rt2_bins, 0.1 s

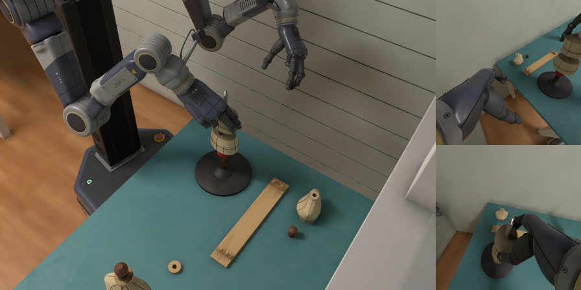R 508 17 233, 0 42 -91, 100 1 0, 63, tips 16 11 125, 23 94 127, 6 83 125, -10 43 56, -22 42 51. L 470 265 201, -3 -42 -91, -100 9 0, 92, tips 15 7 124, 23 -100 125, 7 -100 125, -10 -40 66, -21 -39 60. Base. Camera 1035 -482 989, -47 44 -77, 67 74 1

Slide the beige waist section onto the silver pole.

0 128 128 124 128 128 128 128 128 128 128 128 128 128 128 128 128 128 128 128 128 128 128 128 128 128 128 128 128 11 128 128 128 128 128 128 128 128 128 128 128 128 128 128 128 128 128 128
